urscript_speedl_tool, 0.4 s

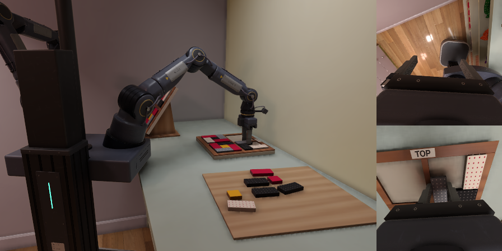R 286 396 1258, 0 100 0, 25 0 -97, 38. L -646 123 1354, 0 100 0, 99 0 -13, 110. Base. Camera 436, 0 25 97, 100 1 0

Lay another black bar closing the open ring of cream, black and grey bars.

speedl(in_tool([0.000, 0.002, -0.010, 0.00, 0.00, 0.00]), a=5) # right
rq_move(131) # right
speedl(in_tool([0.000, 0.000, 0.000, 0.00, 0.00, 0.00]), a=5) # left
rq_move(0) # left
set_base([0.000, 0.000, 0.000])
